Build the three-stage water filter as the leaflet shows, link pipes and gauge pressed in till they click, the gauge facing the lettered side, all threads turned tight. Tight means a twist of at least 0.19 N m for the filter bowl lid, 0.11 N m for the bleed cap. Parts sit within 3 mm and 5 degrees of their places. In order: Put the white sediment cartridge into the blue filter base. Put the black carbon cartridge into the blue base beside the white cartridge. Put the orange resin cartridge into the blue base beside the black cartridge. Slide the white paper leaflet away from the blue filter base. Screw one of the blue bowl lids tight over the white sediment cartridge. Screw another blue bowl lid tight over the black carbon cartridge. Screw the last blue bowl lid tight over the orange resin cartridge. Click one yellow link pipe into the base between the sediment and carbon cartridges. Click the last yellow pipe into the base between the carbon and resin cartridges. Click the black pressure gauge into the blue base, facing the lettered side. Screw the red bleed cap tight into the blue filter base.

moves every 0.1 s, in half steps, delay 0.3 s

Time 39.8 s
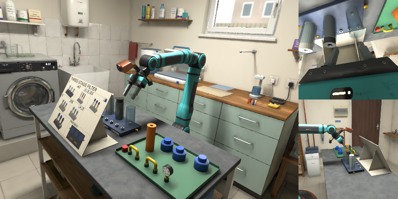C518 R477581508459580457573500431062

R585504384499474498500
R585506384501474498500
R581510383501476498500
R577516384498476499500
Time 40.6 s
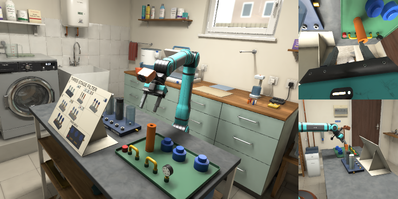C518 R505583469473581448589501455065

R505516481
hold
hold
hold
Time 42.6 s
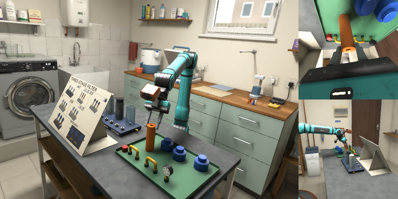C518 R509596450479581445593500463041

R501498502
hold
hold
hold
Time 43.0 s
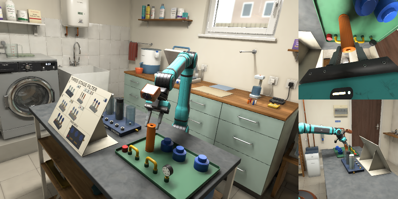C518 R509596450479581446593500463041

hold
R501486502
R500472506
R493448517500502500500
R485430533499506502500
R470414556499510502500
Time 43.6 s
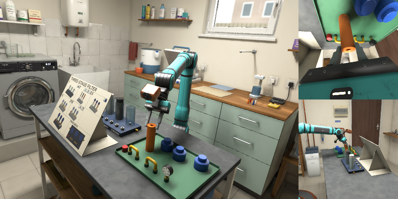C518 R509596450478581446593500463041

R461410576499514502500
R451410590498516499500
R446416600500518500500
R444422601500518500500
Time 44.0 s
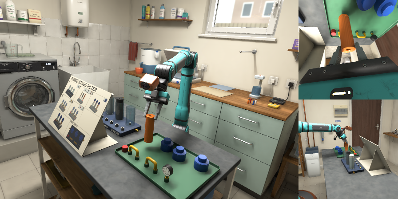C518 R506585456476581447591500460041

R445424603499518502500
R445426605499518502500
R444428609499518502500
R442436607502520501500
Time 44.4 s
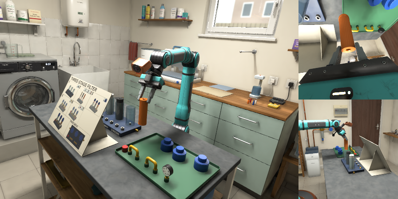C518 R497571472472581449587499451041

R443444603500518500500
R453464589502516501500
R462484573499512502500
R477506548501510502500
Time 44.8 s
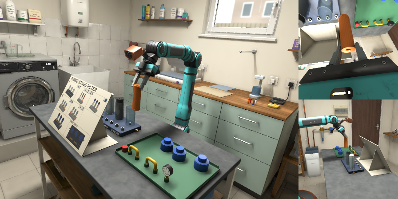C518 R487560490466581452581499442041

R486518527
R496514514
R500506506500500500500
hold
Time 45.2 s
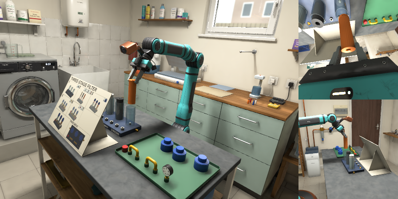C518 R480558501462581454577500436041

hold
hold
R501506502
R503514503
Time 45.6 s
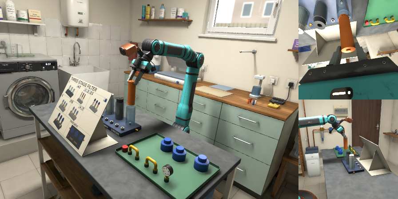C518 R480559502462581455577500436041

R503526503
R504532501
R502548501
R502562501
R501578502
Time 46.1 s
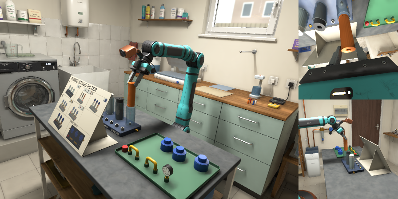C518 R480562502462581455577500436041

R503588503
R503586503
R501576502
R501556502
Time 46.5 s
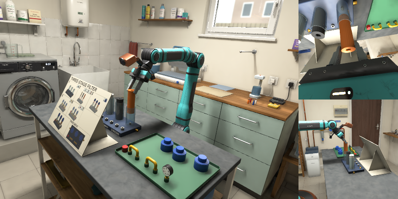C518 R480574502462581455577500436041

R501540502
R504526501
R504520501
R502512501
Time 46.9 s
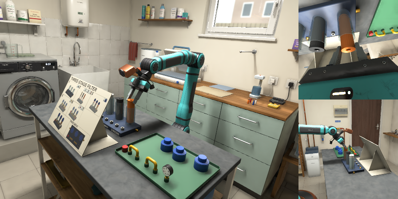C518 R480586502462581455577500436041

R501504502
hold
hold
R501498502500500500521
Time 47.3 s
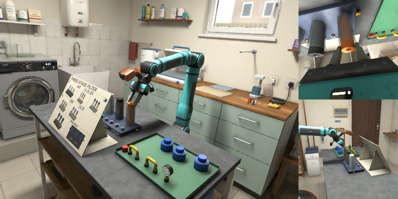C518 R480590502462581455577500436041

hold
hold
hold
hold
hold
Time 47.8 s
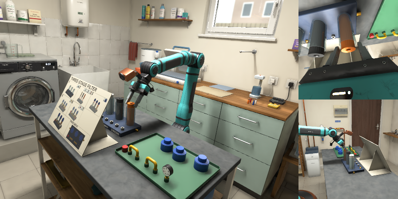C518 R480590502462581455577500436062

R505488505
R506474508498502499500
R501452513495510495500
R488438513490522489497
R462428509485538479500
R441430503481552472496
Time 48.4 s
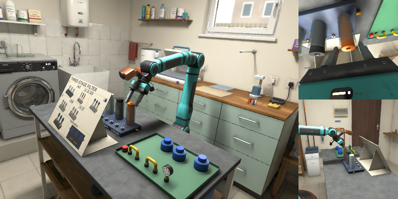C518 R480589503462581455577500436062

R422434496478562465500
R414438489476568465495
R410442486474570464500
R409444484474572466496
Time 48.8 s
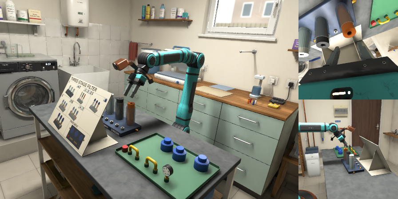C518 R474577504463582456559484421055

R407446485474572466500
R407446485476572467496
R405448485476572467500
R407452483476570467500
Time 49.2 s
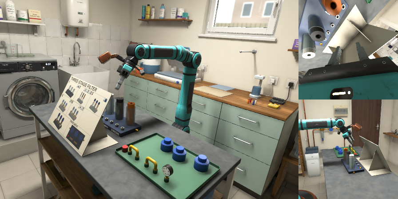C518 R458568501463584459516463409046

R408460481475568469500
R410472480477564471500
R421492477481554476500
R434512476488540484497
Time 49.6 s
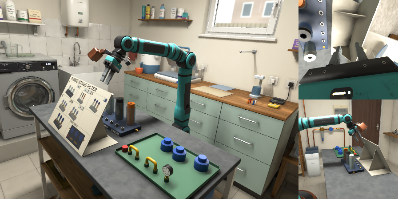C518 R442559498464585462470451418042

R454528477494522492500
R470536482497510497500
R481536485
R489530489500500500461
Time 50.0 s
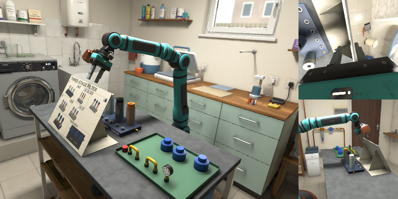C518 R428559494465587465440450437039

R493518494
hold
hold
hold
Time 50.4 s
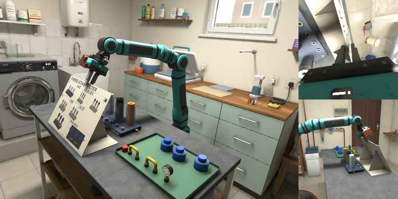C518 R425565491465587465438450439007

hold
R500496500
R497492497
R492490492
R489492487
R485492486498502501500
R485494486
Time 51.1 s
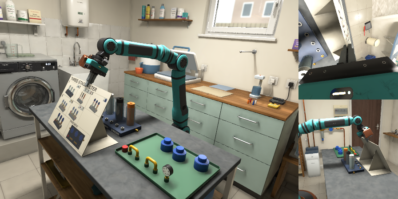C518 R424565490465587465438450439002

R485492486
R485492486
R486494484
R487498486499502502500
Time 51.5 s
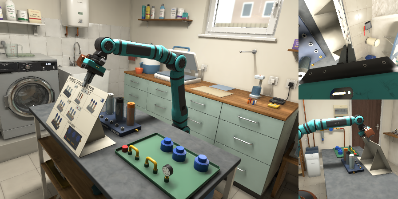C518 R422565488465587465438450439002

R492502492
R497504497499502502537
hold
R501502502
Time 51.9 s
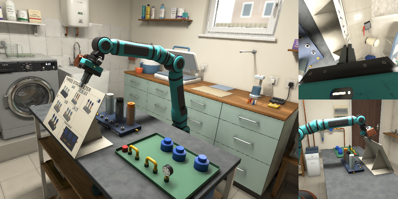C518 R419564485465587465438450439002

hold
hold
hold
R505488505
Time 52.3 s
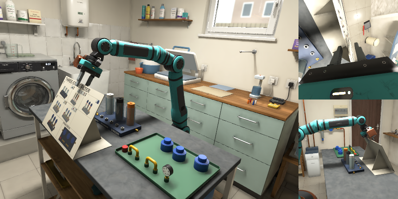C518 R418566484464587466437450440039

R510476509500498500500
R524462511502494501500
R541456509506486502500
R566468501514472504500
R587486492519456505503
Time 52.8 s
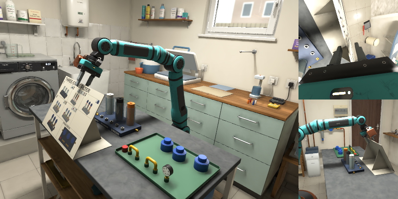C518 R419565484464587466438450440039

R607510481525442507500
R621522472529432508504
R627532468528426510500
R627540466529424508500
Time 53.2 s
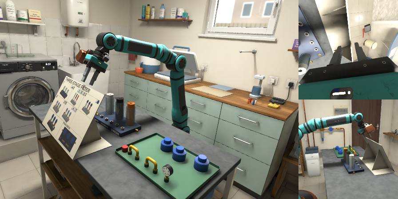C518 R428559485467588466448453429040

R625542465527422507500
R625544465527422507504
R625544465525422507500
R625544467525422507500
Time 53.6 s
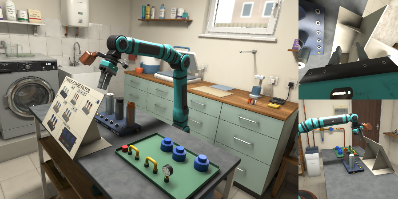C518 R448565479475592470485465407044

R625544467524422504500
R623546465524422504504
R623546465522422504500
R623546465520420503500
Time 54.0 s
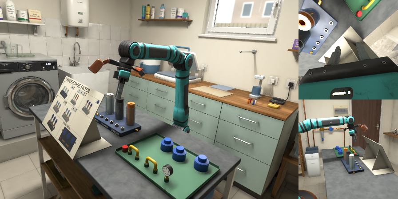C518 R469572473483595475530481406048

R623546467518420501500
R623546467519420499503
R623548467519420499500
R621550466519420499500
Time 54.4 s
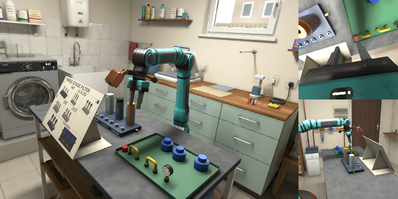C518 R487580468489598482565493425052

R619554466517422498500
R612558468516426496500
R596564474512438495500
R574566480509452496503
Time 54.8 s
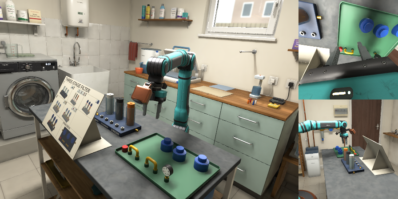C518 R511589461496600491595501469055

R544556489505470497500
R524542494
R509522498501496498500
hold
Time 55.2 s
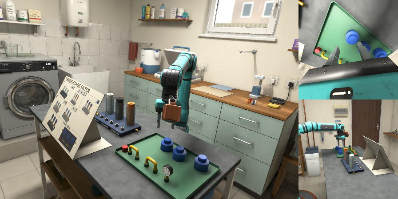C518 R528600456499600498600501508059

hold
R501498502
hold
R501500502
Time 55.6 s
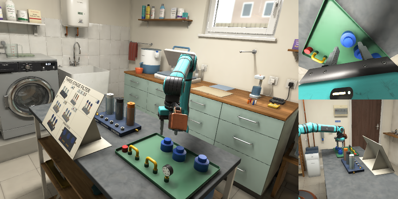C518 R530606455500600500599500514058

R501508502
R501522504
R501538504
R501548504
R503544503
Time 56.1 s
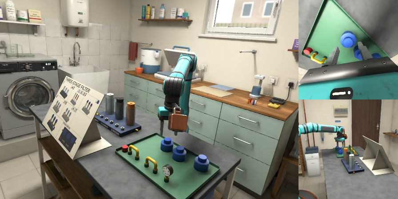C518 R530606455500600500599500514058

R503530503
hold
R501502502
hold
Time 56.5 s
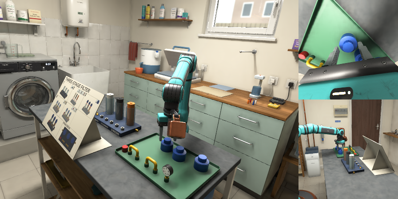C518 R530615456500600500599500514058

R502498501500500500460
R502498501500500500460
R501498502500500500460
R501498502500500500490
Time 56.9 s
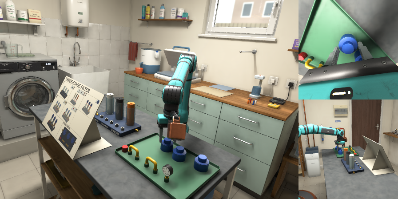C518 R530616456500600500599500514057

R501498502500500500490
R501498502500500500490
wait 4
R501486502
R499470504500498500500
R488444513500494500500
R476424529500486500500
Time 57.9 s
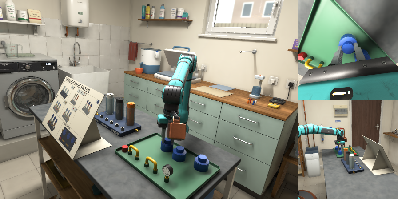C518 R530616456500600500599500514034

R456408548500478500500
R442404563500470500500
R428408574500464500500
R421412580500460500500
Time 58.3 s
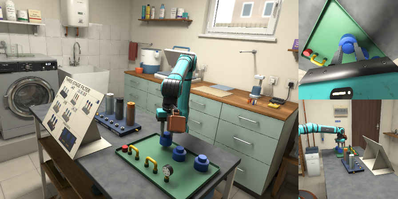C518 R528607458500600500598500519034

R418418583502458501500
R417418585501458502500
R417420585501458502500
R417424587501458502500
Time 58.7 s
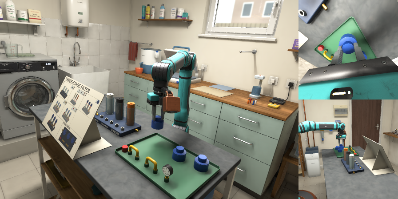C518 R515592470501600500592499539034

R415430587500456500500
R414440589502452501500
R410456588502450501500
R408472587501446502500
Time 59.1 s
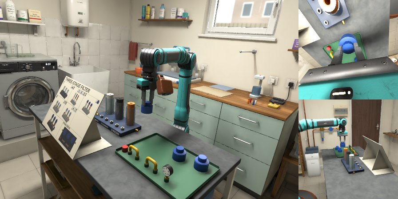C518 R501579484500600500579500561034

R405484591499442502500
R402488596499436502500
R399486599502434501500
R397486599502434501500
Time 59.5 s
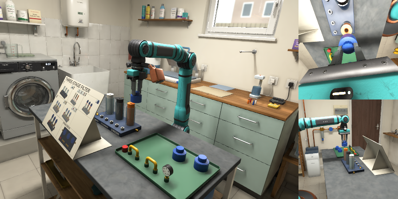C518 R486572499500600500557500582034

R397486599502434501500
R397486599501434502500
R401490598501434502500
R405498592501436502500
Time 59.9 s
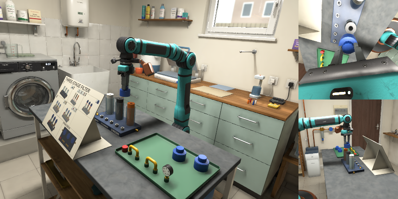C518 R470570513501600499526501596034

R421514578501446502500
R438528562501458502500
R462536540501474502500
R480536521
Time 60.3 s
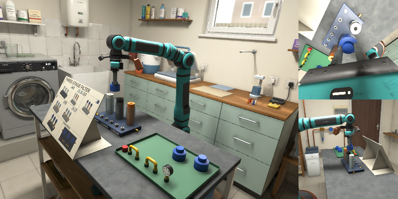C518 R451569531501600499483501598034

R494524509502496501500
hold
hold
hold
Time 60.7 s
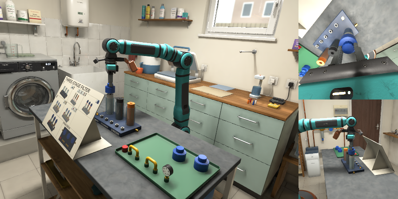C518 R444575537500600499468501595034

R502506501
R502518501
R504528501
R504530501
R504524501
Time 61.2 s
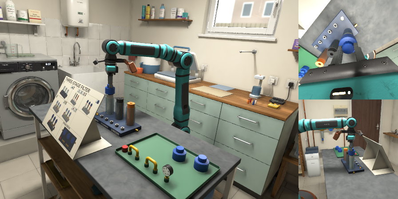C518 R444576537500600500468500595034

R502518501
R501512502
R501510502
hold
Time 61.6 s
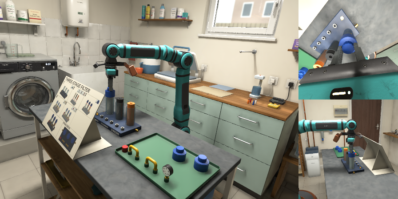C518 R445581537500600500468500595034

R501502502
hold
hold
R502500501500542500500
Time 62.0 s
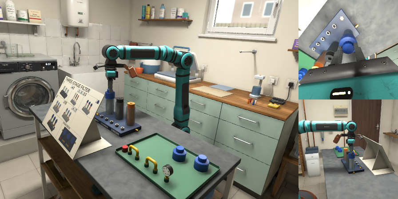C518 R444583537500600500468500595034

R502500501500586500500
R502502501500622500500
R502502501500630500500
R502502501500632500500
R501502502500632500500
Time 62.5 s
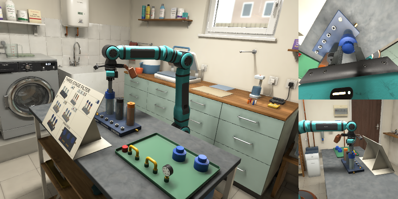C518 R444583537500600500478500598034

R501502502500634500500
R501500502500634500500
R502500501500632500500
R502500501500632500500
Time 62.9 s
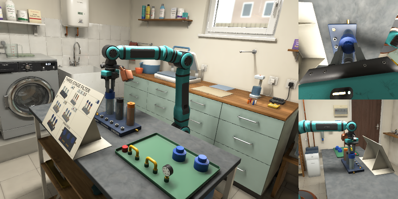C518 R444583537500600500552500586034

R502500501500632500500
R501500502500634500500
R501500502500632500500
R501500502500632500500
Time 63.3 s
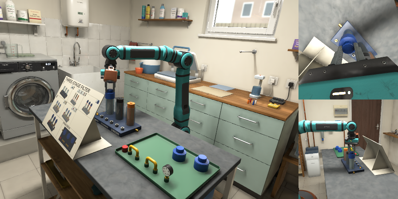C518 R444583537500600500599500515034

R502502501500632500500
R502502501500632500500
R502502501500632500500
R501502502500632500500
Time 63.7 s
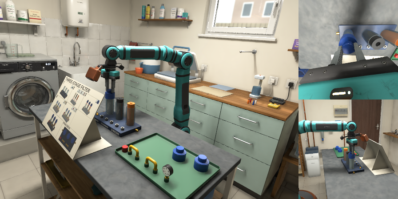C518 R444583537500600500586500449034

R501502502500634500500
R501502502500634500500
R502502501500634500500
R504502501500632500500
